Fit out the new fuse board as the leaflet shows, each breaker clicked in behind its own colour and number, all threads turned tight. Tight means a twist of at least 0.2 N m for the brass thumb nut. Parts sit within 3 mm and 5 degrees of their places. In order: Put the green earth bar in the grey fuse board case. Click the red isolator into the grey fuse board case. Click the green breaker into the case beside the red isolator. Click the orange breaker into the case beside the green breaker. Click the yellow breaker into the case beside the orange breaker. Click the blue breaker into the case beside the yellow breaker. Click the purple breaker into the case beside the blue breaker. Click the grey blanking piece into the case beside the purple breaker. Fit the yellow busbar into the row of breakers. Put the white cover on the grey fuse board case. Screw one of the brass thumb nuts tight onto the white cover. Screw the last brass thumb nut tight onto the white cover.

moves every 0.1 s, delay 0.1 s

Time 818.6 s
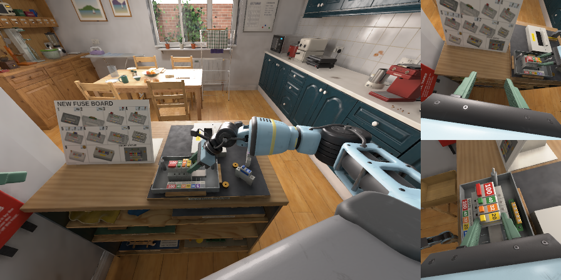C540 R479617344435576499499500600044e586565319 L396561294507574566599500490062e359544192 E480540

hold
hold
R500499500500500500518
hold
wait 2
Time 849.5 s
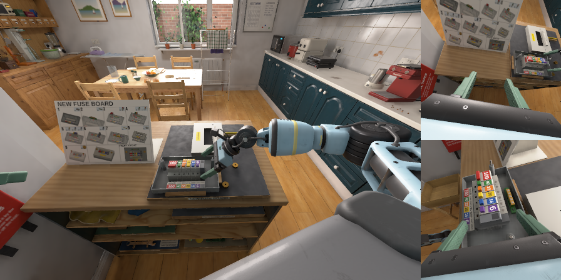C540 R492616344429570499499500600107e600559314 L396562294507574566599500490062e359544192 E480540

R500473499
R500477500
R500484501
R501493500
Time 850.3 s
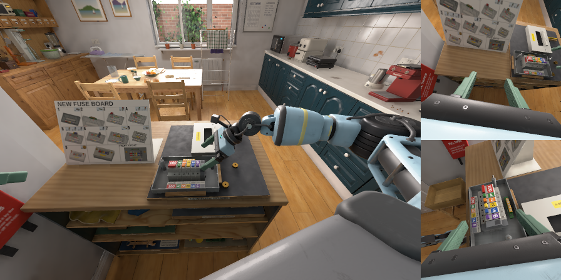C540 R492602344429570499499500600107e602554314 L396562294507574566599500490062e359544192 E480540

B500500510
B500500524
B500500541
B500500554
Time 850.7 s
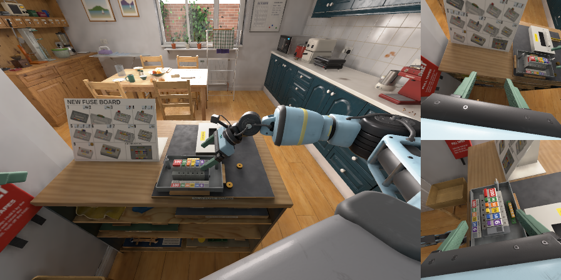C540 R492602344428570499499500600107e603554313 L396562294507574566599500490062e359544194 E480540

B500500562
B500500565
B500500562
B500500554
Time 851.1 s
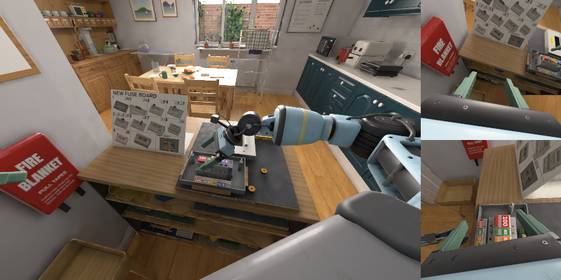C540 R492602344429570499499500600107e604554312 L396562294507574567599500490062e359544196 E480540

B500500542
B500500527
hold
hold
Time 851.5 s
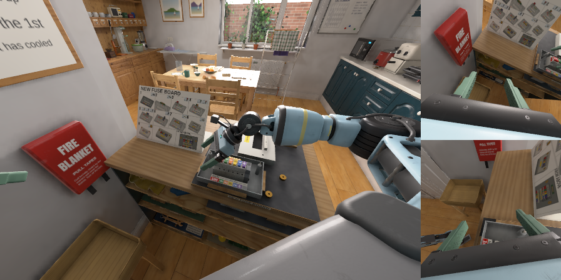C540 R492602344429570499499500600107e602554314 L396562294507574567599500490062e359544193 E480540

R502500501500501500500 B500500500
R513501506500507497500
R527501513500514494500
R544502520498521491500
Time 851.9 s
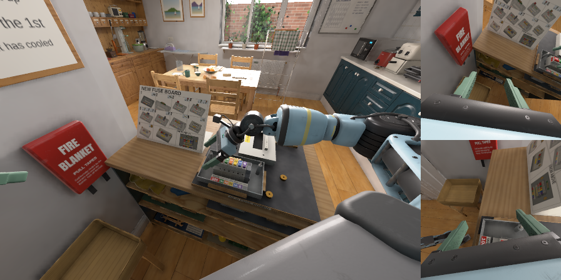C540 R496603346431572504506500600107e603553313 L396562294507574566599500490062e359544192 E480540

R557502524497527489500
R565503527496531488500
R568503528494532488500e522490482
R568503528492533488500e516491486
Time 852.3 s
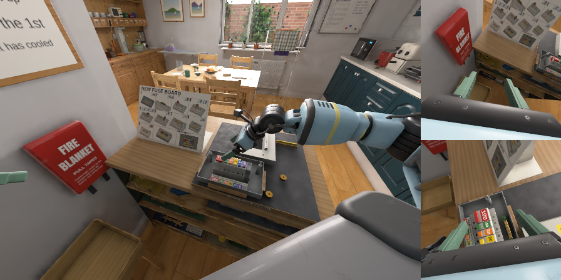C540 R522604357450583526546500589107e614549306 L396562294507574566599500490062e359544192 E480540

R568502527491533489500e513494488
R569502526490533490500e508496492
R569502525488533491500e505497495
R568502524487533493500e501498499
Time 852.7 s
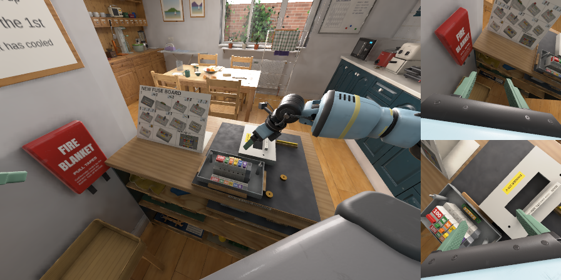C540 R552604368479593531584501555107e621546300 L396561294507574566599500490062e359544192 E480540

R567502523487533494500e497498503
R566501523486533496500e494497505
R564501522486532498500e489497510
R558502520487529500500
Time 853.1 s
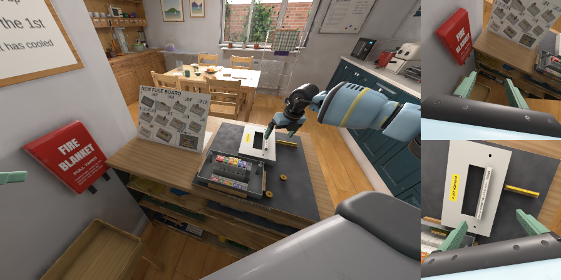C540 R582605378498599516600501507107e620545301 L396562294507574567599500490062e359545192 E480540

R550502518489526501500
R538504514492520501500
R523506509495513501500
R511506505497506500500
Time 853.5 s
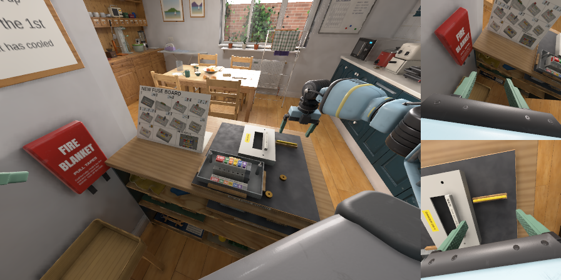C540 R602606384500600502596500472107e613546306 L396562294507574566599500490062e359545192 E480540

R504504502499502500500
R501502501
hold
hold
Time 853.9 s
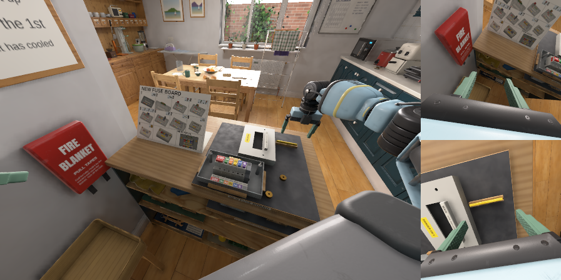C540 R604608385500600500595500468107e611547309 L396562294507574566599500490062e359545192 E480540

R498514497500501500500
R497528494500502500500
R499535495
R500534499
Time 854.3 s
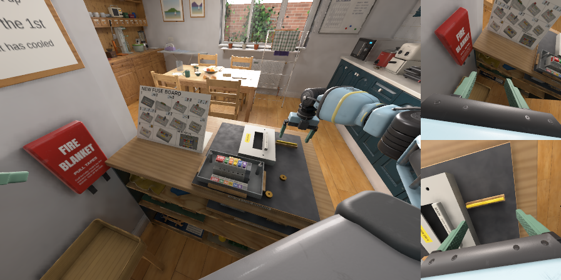C540 R604616383500600500594500467107e612549308 L396562294507574566599500490062e359545192 E480540

R499528501
R498519501
R497510503
R496505505
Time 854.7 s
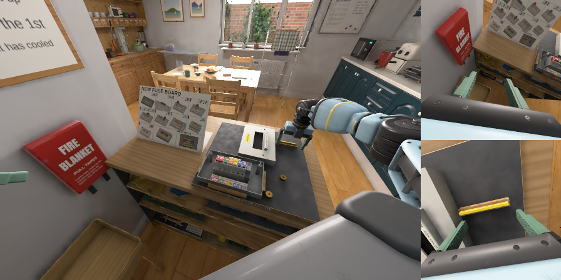C540 R603627384500600500594500467107e610554309 L396562294507574566599500490062e359545192 E480540

R495502506
R497501506
R500500506
R502500507
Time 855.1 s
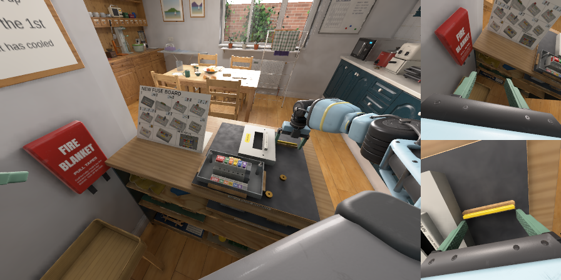C540 R602628386500600500594500467107e607555311 L396562294507574566599500490062e359545192 E480540

R503500508
R504499511
R503500510
hold
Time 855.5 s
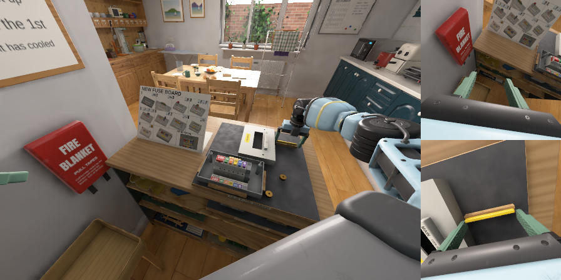C540 R603627389499600500594500466107e602556314 L396562294507574566599500490062e359545192 E480540

R501500500
R501500500
hold
R500500500500500500460
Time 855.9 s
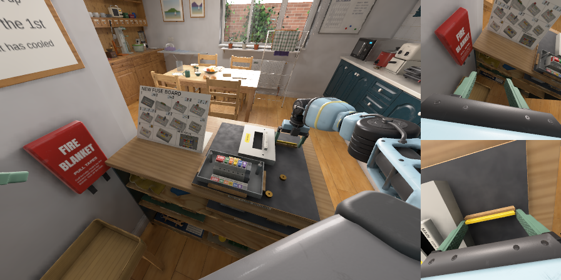C540 R603627390500600500594500467107e601556314 L396562294507574566599500490062e359545192 E480540

R500500500500500500460
R500500500500500500460
R500500500500500500490
R500498500500500500490
R500486500500500500490
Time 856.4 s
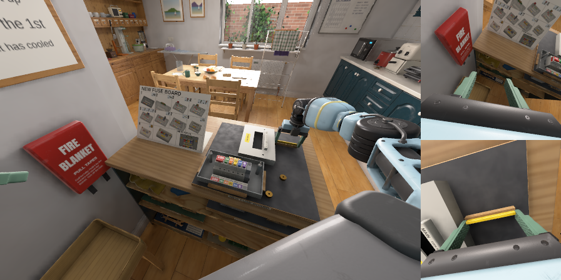C540 R603627389500600500594500467101e601556314 L396562294507574566599500490062e359545192 E480540

R500472500
R499458499
R496451497
R483460488e516477490
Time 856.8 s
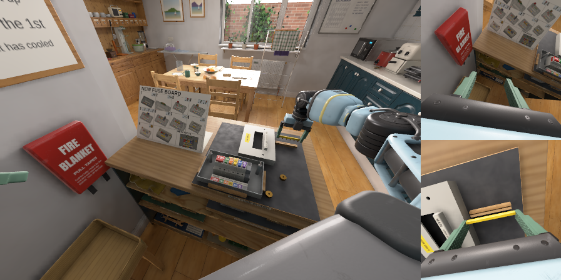C540 R603616389500600500594500467101e604551313 L396562294507574566599500490062e359545192 E480540

R467475478
R455489470
R447496465
R443501462
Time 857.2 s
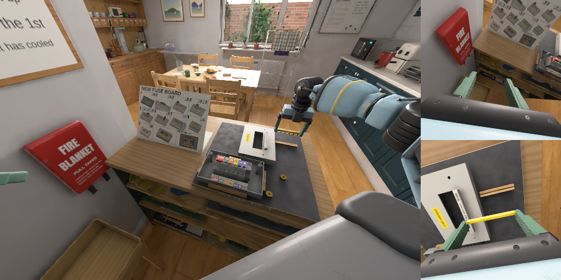C540 R590603381500600500594500467101e612544307 L396562294507574566599500490062e359544192 E480540

R442501462
R442501462e496496503
R441502462e491495507
R441502462e487497510
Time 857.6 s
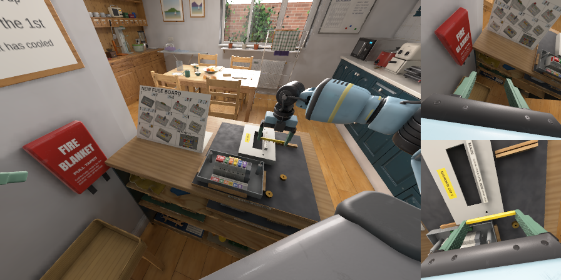C540 R565604365500600501594500467101e614543306 L396562294507574566599500490062e359544192 E480540

R442502461499499500500e482497513
R442500462e476496516
R443502462e470495518
R448506466
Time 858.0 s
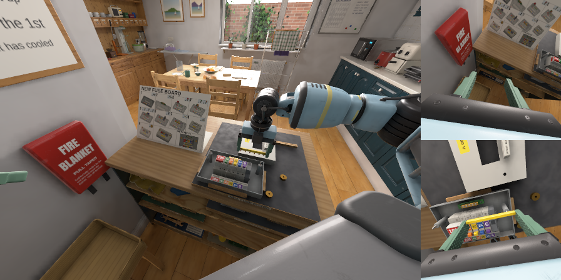C540 R543604350501600501594500467101e606541311 L396562294507574567599500490062e359544192 E480540

R456510471
R473516482
R490520493
R499516500
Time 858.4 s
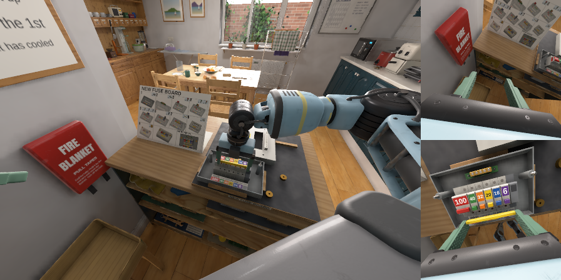C540 R521608336501600500595500467101e595541318 L396562294507574566599500490062e359544192 E480540

R501508501
R500502500
R500501500
hold
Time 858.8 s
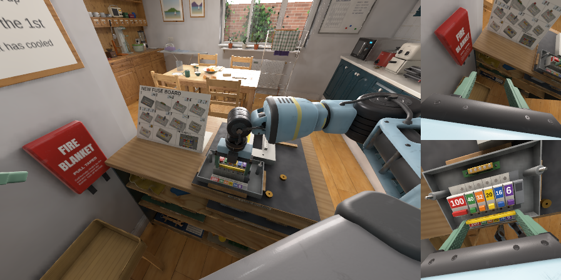C540 R521613336500600500595500467101e594544318 L396562294507574566599500490062e359544192 E480540

hold
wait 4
R501500500
hold
hold
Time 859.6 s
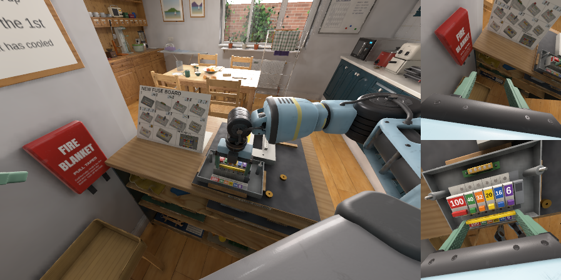C540 R521613336500600500595500467101e594544318 L396562294507574566599500490062e359544192 E480540

hold
R500503502503500499500
R501506503506501498500
R501507502505501498500
R500508501
